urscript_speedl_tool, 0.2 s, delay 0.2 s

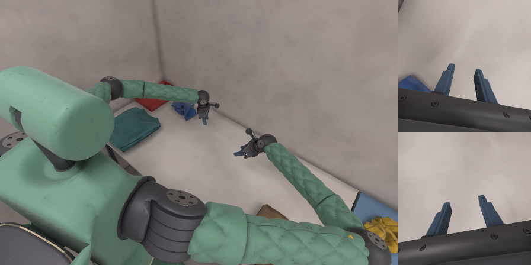R 217 925 727, -45 79 41, 68 0 74, 51. L 44 997 1041, 13 99 8, -26 11 -96, 36. Base. Camera 1124, 0 73 68, 100 0 0

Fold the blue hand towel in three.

speedl(in_tool([0.000, -0.003, -0.003, 0.00, 0.00, 0.00]), a=5) # right
rq_move(137) # right
speedl(in_tool([0.001, 0.003, -0.003, 0.00, 0.00, 0.00]), a=5) # left
rq_move(171) # left
set_base([0.080, 0.094, 0.19])
